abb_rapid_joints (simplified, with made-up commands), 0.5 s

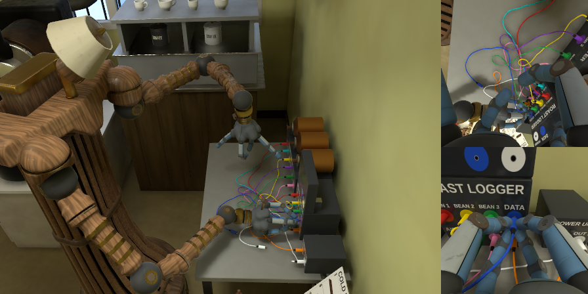R joints 23 50 -94 91 -30 -52 -140, 846 128 101, 94 30 -17, 10 -71 -69, 8, tips 0 -19 178, 15 0 178, 2 8 180, -10 0 179. L joints 67 92 -84 121 91 -90 -41, 596 330 252, 9 -1 -100, 8 100 0, 23, tips 0 21 162, 146 0 157, 0 -21 163, -145 0 159. Torso joints 349. Base. Camera 915 -870 1328, -27 72 -64, 95 31 -5
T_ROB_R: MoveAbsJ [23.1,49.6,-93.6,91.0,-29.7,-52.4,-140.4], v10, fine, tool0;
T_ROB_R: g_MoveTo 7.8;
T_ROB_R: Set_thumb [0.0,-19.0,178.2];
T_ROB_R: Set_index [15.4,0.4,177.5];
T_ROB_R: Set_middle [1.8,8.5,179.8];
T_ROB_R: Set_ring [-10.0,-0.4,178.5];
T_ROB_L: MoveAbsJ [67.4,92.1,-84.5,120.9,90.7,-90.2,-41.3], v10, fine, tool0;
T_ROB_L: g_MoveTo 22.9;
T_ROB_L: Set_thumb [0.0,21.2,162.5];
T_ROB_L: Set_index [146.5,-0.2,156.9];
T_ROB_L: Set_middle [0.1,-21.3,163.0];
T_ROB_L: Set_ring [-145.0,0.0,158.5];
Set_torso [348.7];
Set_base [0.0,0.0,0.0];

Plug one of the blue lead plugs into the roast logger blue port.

T_ROB_R: MoveAbsJ [22.5,49.8,-93.2,90.0,-29.5,-51.9,-140.1], v10, fine, tool0;
T_ROB_R: g_MoveTo 0.0;
T_ROB_R: Set_thumb [0.0,18.2,149.0];
T_ROB_R: Set_index [-33.9,-0.1,131.4];
T_ROB_R: Set_middle [0.2,-44.7,124.7];
T_ROB_R: Set_ring [41.2,-0.4,126.4];
T_ROB_L: MoveAbsJ [67.4,92.1,-84.5,120.8,90.7,-90.2,-41.4], v10, fine, tool0;
T_ROB_L: g_MoveTo 23.1;
T_ROB_L: Set_index [146.9,-0.2,156.7];
T_ROB_L: Set_middle [0.1,-21.1,163.0];
T_ROB_L: Set_ring [-145.7,0.0,157.4];
Set_base [0.1,0.0,0.0];
